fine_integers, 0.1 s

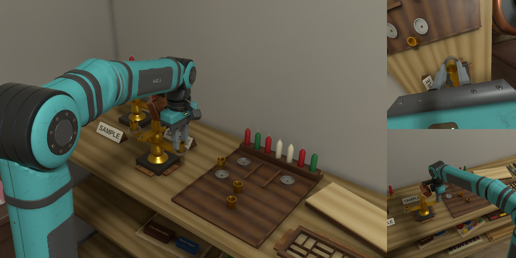R 613 239 120, 0 0 -100, -100 -6 0, 25. Camera -79 -537 782, 60 62 -51, 71 -70 -2
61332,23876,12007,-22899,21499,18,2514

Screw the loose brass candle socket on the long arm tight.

61356,23850,12075,-20547,23775,14,0
